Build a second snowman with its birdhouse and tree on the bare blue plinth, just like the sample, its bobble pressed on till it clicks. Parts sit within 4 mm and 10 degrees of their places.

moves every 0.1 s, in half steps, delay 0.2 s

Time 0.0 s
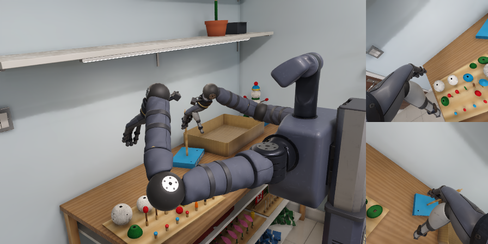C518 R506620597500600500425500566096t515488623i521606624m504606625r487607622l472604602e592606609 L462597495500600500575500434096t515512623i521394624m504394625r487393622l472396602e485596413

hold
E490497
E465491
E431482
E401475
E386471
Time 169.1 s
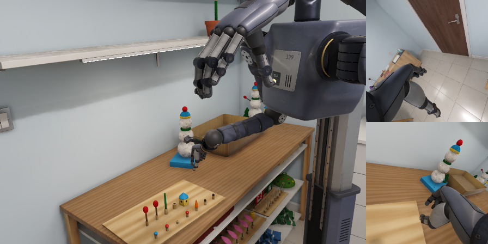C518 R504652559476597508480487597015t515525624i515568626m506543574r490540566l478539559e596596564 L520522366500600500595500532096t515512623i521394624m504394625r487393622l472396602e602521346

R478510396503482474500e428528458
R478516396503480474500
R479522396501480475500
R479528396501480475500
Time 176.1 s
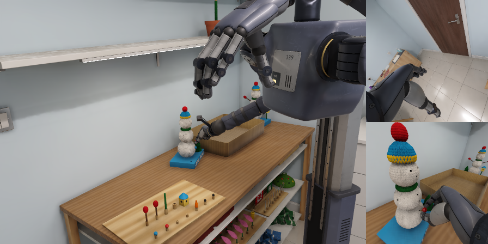C518 R512650635444579526516480597004t515532625i516558626m507544571r490541563l479539557e604580584 L520522366500600500595500533096t515512623i521394624m504394625r487393622l472396602e602521346

R499504502501500504500
R497506503502502506500m500500501
R495506504t500502500i500498499
R493506504502500501500
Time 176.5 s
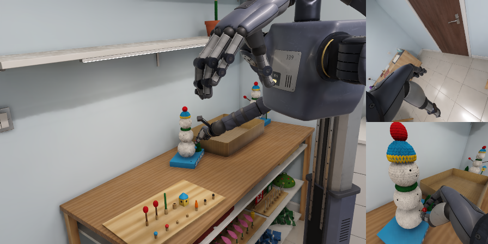C518 R512650635442577526516480597005t515532624i516558626m507544572r490541564l479539558e604580583 L520522366500600500595500533096t515512623i521394624m504394625r487393622l472396602e602521346

R492506502
R494506502t500503499m500500499
Ri500498499
Rr500500499l500500499
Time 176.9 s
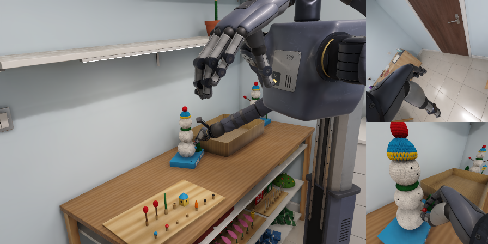C518 R510652636442577527517479596004t515532624i516558626m507544573r490541564l479539558e602582582 L520522366500600500595500532096t515512623i521394624m504394625r487393622l472396602e602521346

R498500501t501504499i501496499m500500499
Rt501508498i501492498m500500497r500500497l500501498
Rt501510497i502490497l501501498
R494506502t501509498m500500497r500500497l501501498
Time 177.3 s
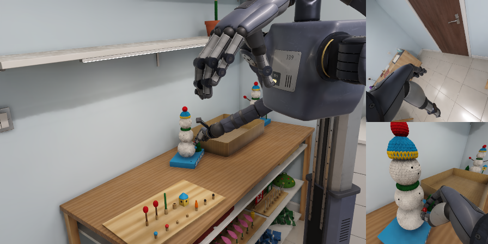C518 R510652636442577527517479596004t515532624i516558625m507544572r490541563l478539557e602582582 L520522366500600500595500532096t515512623i521394624m504394625r487393622l472396602e602521346

R488510503t501506499i501494498
R490508503t500502500i500498500m500500501r500500501l500500501
R497504503t500499500i499501500
R498504501t500498500i499503500
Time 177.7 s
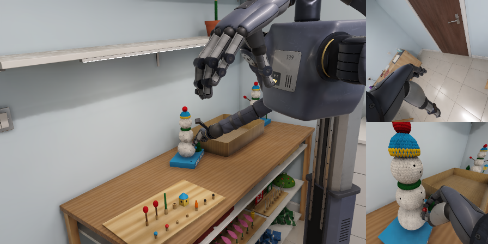C518 R508653637442576527517479596003t515532624i516557625m507544568r490541560l479540555e600583582 L520522366500600500595500532096t515512623i521394624m504394625r487393622l472396602e602521346

Rt500497500i499504500
Rt500496500i499505500
Rt500498499i499505500
Rt500500499i499505500
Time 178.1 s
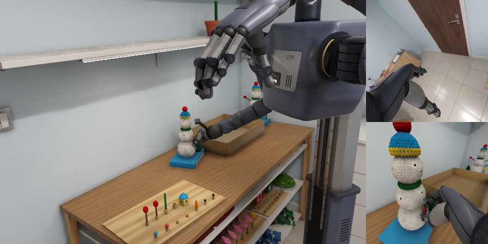C518 R508653637442576527517479596007t515529624i516559625m507544570r490541562l479540556e599584582 L520522366500600500595500532096t515512623i521394624m504394625r487393622l472396602e602521346

hold
Rt500501500i499503500
hold
R502496499t500497501i499507501m500500501r500500501l500499501
R514480490i500507501m500500502r500500502
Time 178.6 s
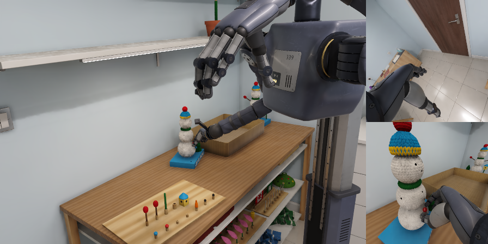C518 R508654637442576527517479596010t515529624i515564625m507544570r490541562l479540556e599584582 L520522366500600500595500533096t515512623i521394624m504394625r487393622l472396602e602521346

R525466477499496498500i500503500l500500502e539474506
R513466449504488491500i500499500m499500502r500500502l500500502e535474507
R490476420508480485500r500500502e518484503
R476484405510474483500m500500502e504494501
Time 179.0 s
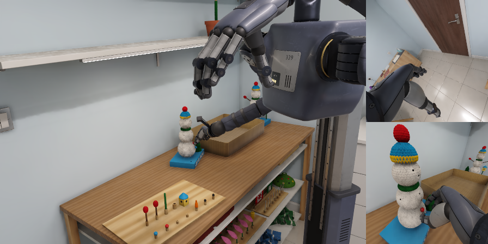C518 R511649633442577526514478597016t515526625i515570626m507544572r490541564l478540558e604581582 L520522366500600500595500532096t515512623i521394624m504394625r487393622l472396602e602521346

R469486403510472483500e499498502
R468488401509474481500m500500501e491504505
R470488400509474481500e485508504
R470490400510474483500e482510501
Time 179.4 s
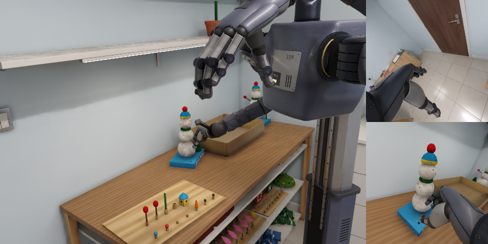C518 R506645612448583522493471595016t515526625i515569626m506544574r491541565l478539559e606579583 L520522366500600500595500533096t515512623i521394624m504394625r487393622l472396602e602521346

R470490400510472483500e477514498
R470492400510472483500e472520497
R470494400510474483500e467524494
R468494399510474483500e462526490
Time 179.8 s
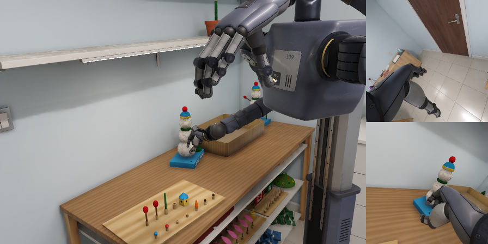C518 R500643591456588519471466589016t515526625i515569626m506544574r491541565l478539559e602582583 L520522366500600500595500532096t515512623i521394624m504394625r487393622l472396602e602520346

R468494399510474483500e458528485
R470494400510474483500e455532481
R470494400510474485500e452532476
R470494398510474485500e450534470
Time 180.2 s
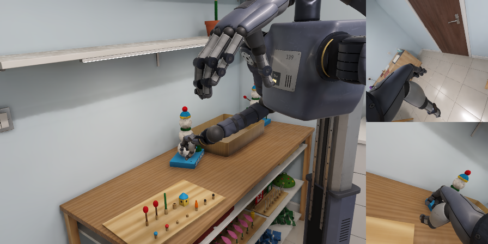C518 R494642569464591518450464579016t515526625i515569626m506544574r491541565l478539559e594587580 L520522366500600500595500532096t515512623i521394624m504394625r487393622l472396602e602521346

R470494398510474483500e447534465
R470494400510474483500e446532461
R468494401510474483500e444530455
R470496398510474483500e442528450
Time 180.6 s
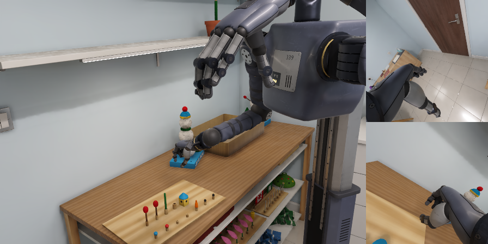C518 R488641547472594520432466565016t515526625i515569626m506544574r491541565l478539559e583595574 L520522366500600500595500533096t515512623i521394624m504394625r487393622l472396602e602521346

R470496398510474483500e441526446
R470498398510474483500e441522444
R470504400510472483500
R470512400510472483500
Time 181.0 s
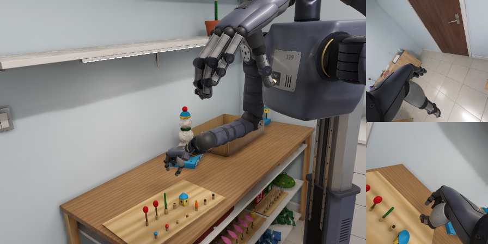C518 R482640525480595523417471547016t515526625i515569626m506544574r491541565l478539559e570601563 L520522366500600500595500533096t515512623i521394624m504394625r487393622l472396602e602521346

R471522402509472481500
R471534404510474483500e442504439
R472544408510474483500e428494451
R474552412510472483500e434490450
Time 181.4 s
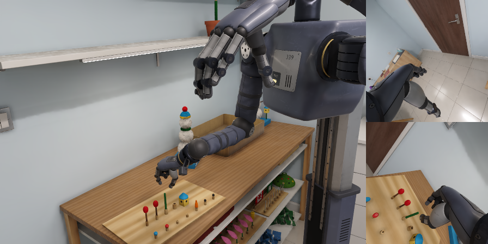C518 R476643504488595527406480527016t515526625i515569626m506544574r491541565l478539559e558604549 L520522366500600500595500533096t515512623i521394624m504394625r487393622l472396602e602521346

R475558418510472483500e448490440
R478562419510474483500e458488431
R479560423508476485500e459484428
R483556440505482488500
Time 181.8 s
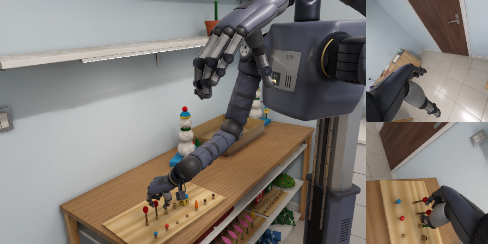C518 R470655486494594534401491506016t515526625i515569626m506544574r491541565l478539559e544603537 L520522366500600500595500533096t515512623i521394624m504394625r487393622l472396602e602521346

R490548463502488493500
R496528485501494496500
hold
hold
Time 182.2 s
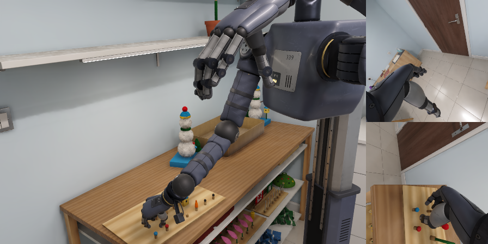C518 R467666475497592538400499494016t515526625i515569626m506544574r491541565l478539559e538599523 L520522366500600500595500533096t515512623i521394624m504394625r487393622l472396602e602521346

hold
hold
hold
hold
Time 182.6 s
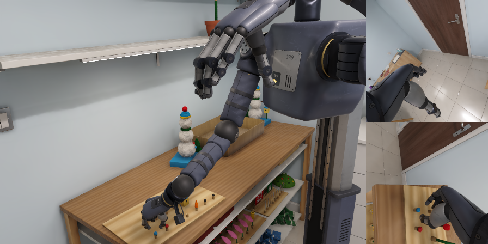C518 R467667475497593538400500494016t515526625i515569626m506544574r491541565l478539559e537599522 L520522366500600500595500532096t515512623i521394624m504394625r487393622l472396602e602521346

hold
R501516502
R501530502500498500500t500505500i500494500
R501534502t500506500i500493500
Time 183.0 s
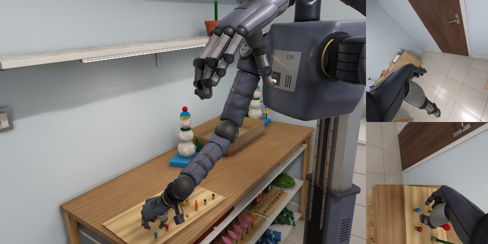C518 R467667475497593538400499494016t515526625i515569626m506544574r491541565l478539559e537599522 L520522366500600500595500532096t515512623i521394624m504394625r487393622l472396602e602521346

R499528504i501493500
R501516502t500505500i501495500
Rt500506498i501492498
Rt500502500i500498500
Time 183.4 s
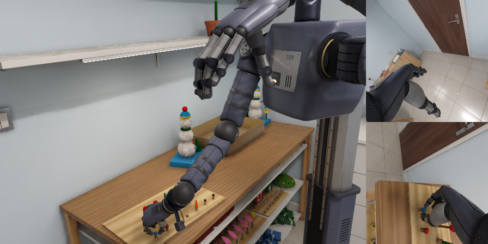C518 R467674475497592538400500493006t515531625i516562626m506544574r491541565l478539559e537599521 L520522366500600500595500533096t515512623i521394624m504394625r487393622l472396602e602521346

Rt500501500
hold
Ri500499499
Rt500502500
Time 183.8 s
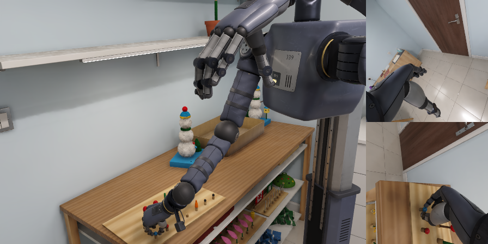C518 R467674475497593538400499493004t515533625i516560626m506544574r491541565l478539559e537599520 L520522366500600500595500532096t515512623i521394624m504394625r487393622l472396602e602521346

hold
hold
Rt501503499
R500496500
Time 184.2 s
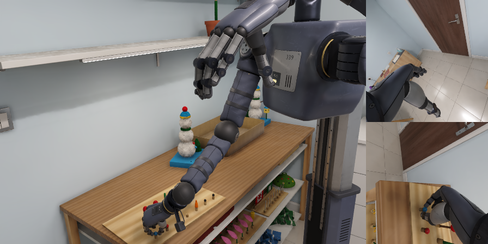C518 R467674475497593538400500493004t515533625i516560625m506544574r491541565l478539559e537599520 L520522366500600500595500532096t515512623i521394624m504394625r487393622l472396602e602521346

R501480502i500498499
R502462506499502502500
R506450523496508507500
R512444544492516510500
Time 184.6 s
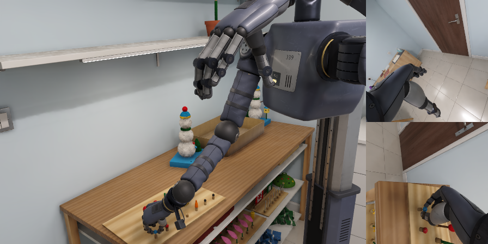C518 R467671475497593538400499493003t515534624i516560625m506544574r491541565l478539559e537599521 L520522366500600500595500532096t515512623i521394624m504394625r487393622l472396602e602521346

R520440563487522514500
R525436574486526518500i500497500
R526436580484528519500t500504499i500497499e544510575
R526440580484530519500t500508498i501493498m500500497r500500498l501500498e543504571
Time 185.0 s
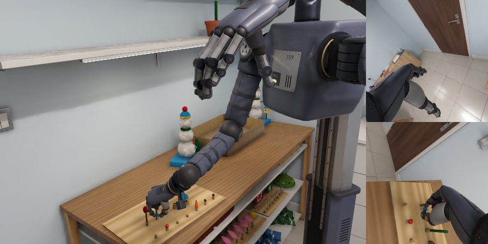C518 R470658485493595531401490506003t515534624i516560625m506544574r491541565l478539559e543602533 L520522366500600500595500532096t515512623i521394624m504394625r487393622l472396602e602521346

R525446582486530518500t500507498i501495498r499500497
R525454584486528518500m500500497l501500497
R528462588486528518500t501505499i501496499m500500497r500500497
R531470591486530518500t501505499i501495499m500500497r500500497l500500498
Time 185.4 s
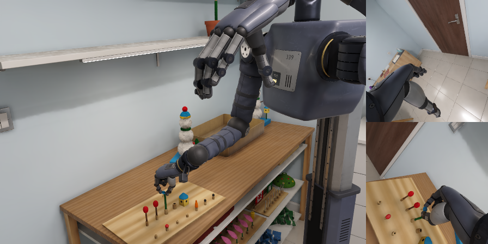C518 R475646502485596523406479528002t515535624i516560625m506544572r490541563l479539557e553604548 L520522366500600500595500532096t515512623i521394624m504394625r487393622l472396602e602521346

R530478593485530521500t501507498i501493498m500500497l500500498e555486564
R530486595485528521500t501506498i500494498m500500497r500501498l500501498
R531492597486528518500t501505499i500496499
R533498597486528518500t501504499i500497499
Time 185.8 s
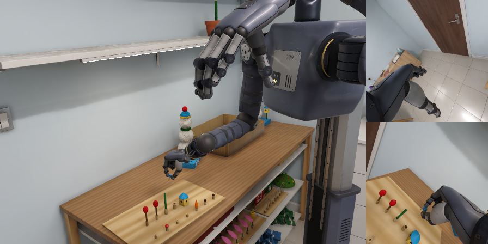C518 R482640521475596516419470550002t515535624i516560625m506544568r490540560l479540554e565602562 L520522366500600500595500533096t515512623i521394624m504394625r487393622l472396602e602521346

R533500597487528520500m500500501r500500501l500500501e558468552
R533500599487528520500t500503499e556464551
R533500599486528518500i500497499m500499502r500500502e555462543
R532500599486528518500l501499501e556462536
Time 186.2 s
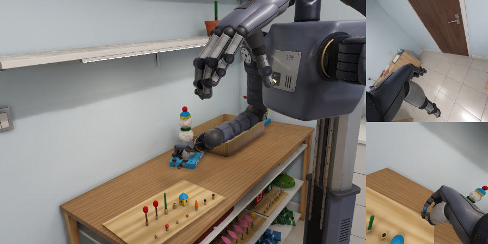C518 R488639542464593512435466568003t515535624i516560625m506544567r490541560l478540554e578595574 L520522366500600500595500532096t515512623i521394624m504394625r487393622l472396602e602521346

R531500597486528518500t501504499i501496499e554462531
R533500597484528519500t501506499i501494499m500500499r500500499e553462525
R533500597484528519500t501506498i501494498l500501499e551462519
R533500597487528520500m500501498r500501498e547464514
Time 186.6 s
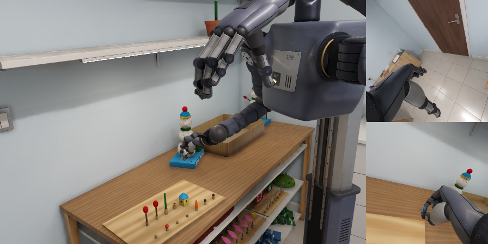C518 R495639563454588510456468584002t515535624i516560625m506543569r490541561l479540555e590587583 L520522366500600500595500532096t515512623i521394624m504394625r487393622l472396602e602521346

R533500597487530520500t500504499i500496499e544468509
R533502597486530518500t500505499i500495499e541472505
R533502597486528518500t501508498i501492498l500500499e538474502
R533502597486528518500t501507498i501493498m500500499r499500499e538478496
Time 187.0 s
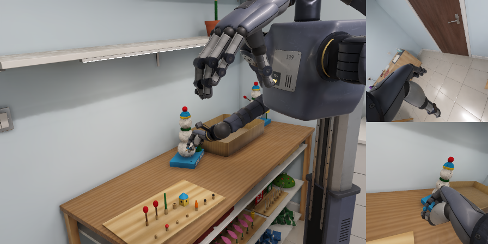C518 R501639584443582511479473594003t515535624i516560625m507544567r490542559l478541554e601579587 L520522366500600500595500532096t515512623i521394624m504394625r487393622l472396602e602521346

R533502597484528519500t501505499i501495499e545496469
R532504599484528519500t501504499i501497499m500500501e548518441
R533506599487528520500t500503499i500497499r500500501l501500501e538530427
R533506597487528520500t500502499i500498499m500499503r500499502l501499502e521534434
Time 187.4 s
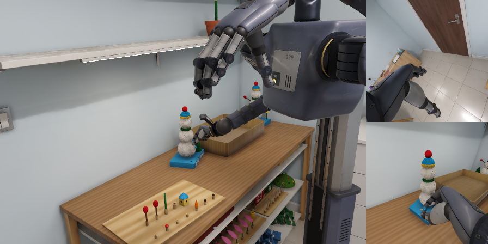C518 R508639606435575514502483598002t515535624i516560626m507544566r490542559l478541553e609575585 L520522366500600500595500532096t515512623i521394624m504394625r487393622l472396602e602521346

R532508595484526519500m500499503r500499503l501499502e506522461
R527508590486524516500r500499503l500499502e495512489
R507510571491518513500t501505499i501494499r500500501l500500501e482518495
R489510542496512507500t501508498i501491498m500501498r500501498l500501499e473528491
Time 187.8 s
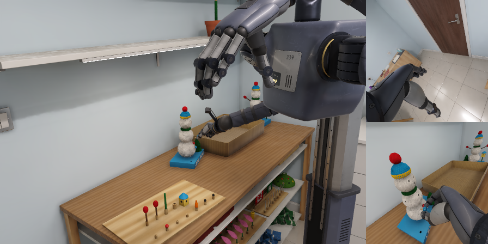C518 R515640627428567520523496597003t515535624i516561625m507543569r490541561l479540556e615580573 L520522366500600500595500533096t515512623i521394624m504394625r487393622l472396602e602521346

R488506518499506502500t501509498i501491497m500500497l501501498e481520491
Rt501507498i501494498m500500497r500501497l501501498e493508496
Rt501505499i501496499m500500498l500501498
R500500500t500504499i500497499r500500499l500500499
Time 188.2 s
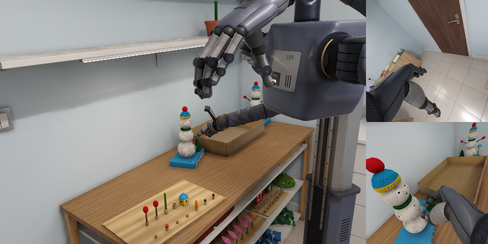C518 R514642635427564523530500595002t515535624i516559625m507544567r490542560l479540555e611584572 L520522366500600500595500533096t515512623i521394624m504394625r487393622l472396602e602521346

Rt500503499i500497499m500500501r500499501l500499501
Rt500502499i500498499m500500503r500499502l501499502
Rm500500503r500499503l501499502
Rm500500503l500500502
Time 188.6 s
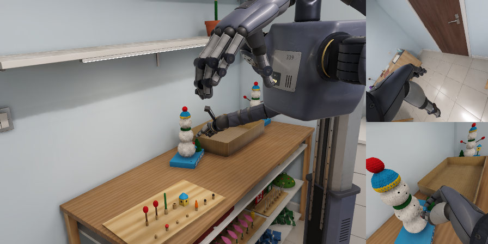C518 R514642635427564523530500595003t515535624i516560625m507544567r490541560l478540554e611584571 L520522366500600500595500532096t515512623i521394624m504394625r487393622l472396602e602521346

Rt501506498i501493498m500500501r500500501l500500501
Rt501510498i502490497m500500498r500501498l500501498
Rt501511497i502489496m500500497
R498500499501502502500m500500497r500500497l501501498
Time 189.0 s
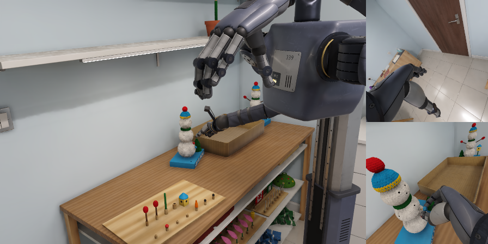C518 R514642635427564523530500595002t515535624i516560625m507544570r490541562l478540556e611584572 L520522366500600500595500532096t515512623i521394624m504394625r487393622l472396602e602521346

R493500498501504504500t501509497i501491497m500500497r500501497l500501498
R491502498t501508498i501492498m500500497l500501498
R490502501502500501500r500501498l500501498
R490502503502500501500i501492498m500501498
